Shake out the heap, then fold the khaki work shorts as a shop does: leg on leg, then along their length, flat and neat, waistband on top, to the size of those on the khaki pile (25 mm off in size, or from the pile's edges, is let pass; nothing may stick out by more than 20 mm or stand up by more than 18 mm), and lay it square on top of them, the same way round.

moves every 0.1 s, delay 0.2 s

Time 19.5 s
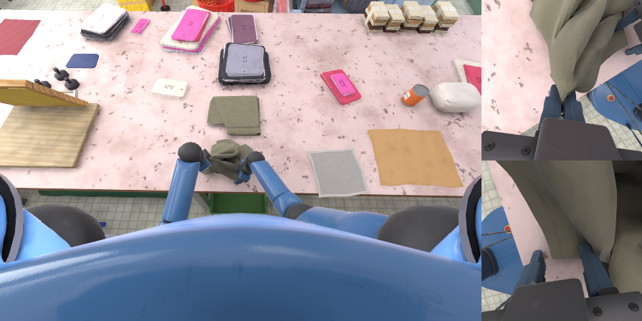C566 R491742333466594500514505599048e539648270 L456701336501597526564520425008e440651243 E500566

R499503500
hold
R500501499
hold
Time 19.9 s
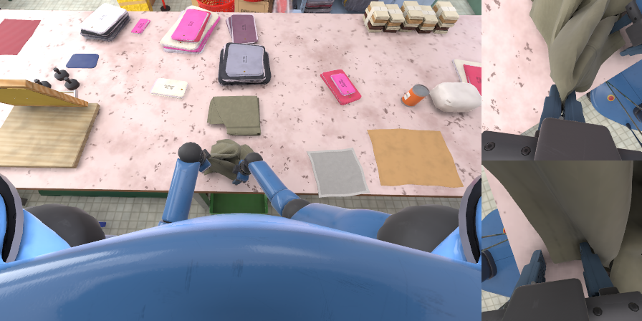C566 R490744334466594501514505599048e538647271 L456701336501597526564520425008e440651243 E500566

hold
hold
R500501499500500500497
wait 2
R501501499499500500497
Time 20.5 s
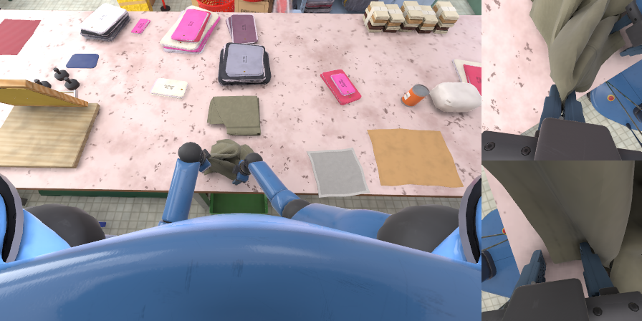C566 R490744334466594501514504599045e538647271 L456701336501597526564520425008e440651243 E500566

hold
R501501499499500500497
hold
R500501499500500500497
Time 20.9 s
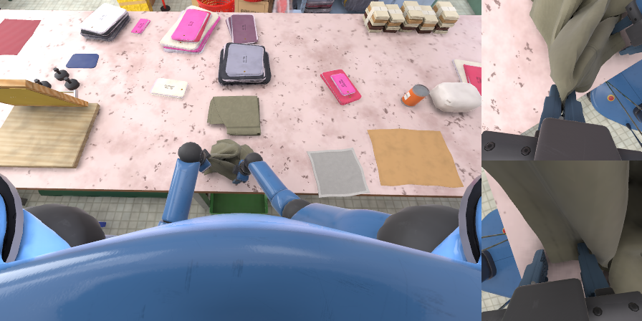C566 R490744334466594501514504599039e538647271 L456701336501597526564520425008e440651243 E500566

hold
R500501499499500500497
hold
R501501499499500500497
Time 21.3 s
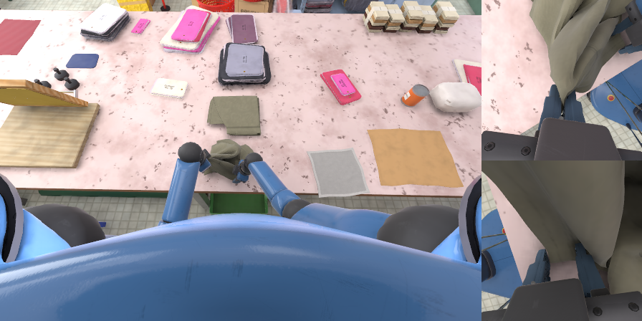C566 R489744334466594501514504599033e538647272 L456701336501597526564520425008e440651243 E500566

hold
R500501498500501500497
hold
R501501499499500500497
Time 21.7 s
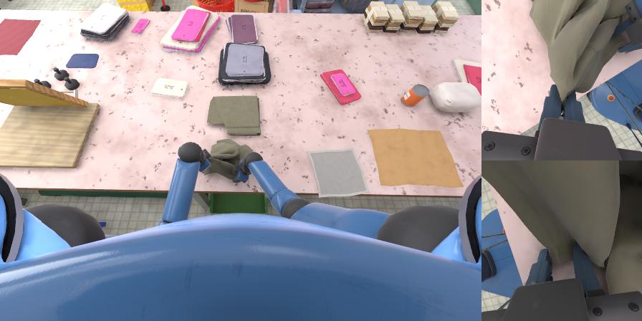C566 R490744334466594501514504599027e538647271 L456701336501597526564520425008e440651243 E500566

R501501499
R501501499500500500497
hold
R500501499499500500497
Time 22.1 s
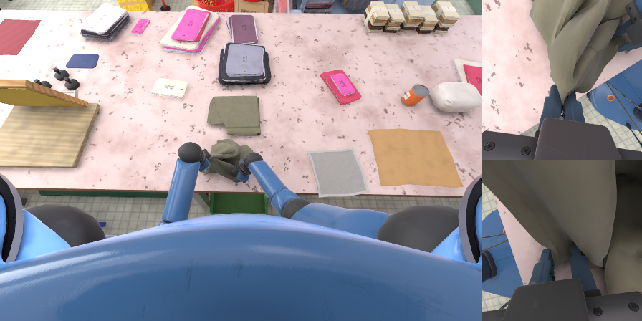C566 R490744334466594501514504599022e538647271 L456701336501597526564520425008e440651243 E500566

hold
R501501499500500500497
hold
R500501498499500500497
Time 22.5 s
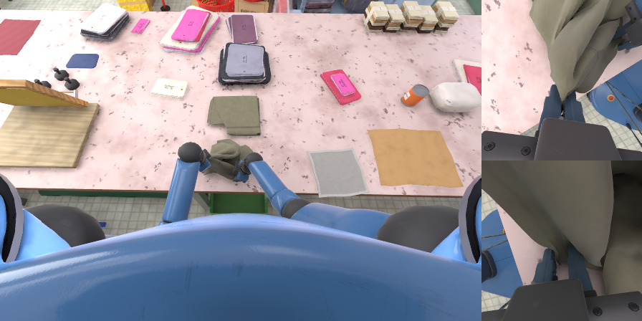C566 R490744334465594501514504599016e538647271 L456701336501597526564520425008e440651243 E500566

hold
R500501499500500499497
hold
R501500499499500500497
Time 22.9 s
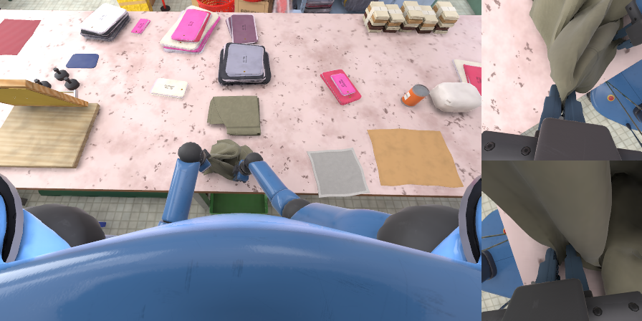C566 R490744334466594501514504599011e538647272 L456701336501597526564520425008e440651243 E500566

hold
R500501499
hold
hold
R503495499501500500500 L499498501501502500500
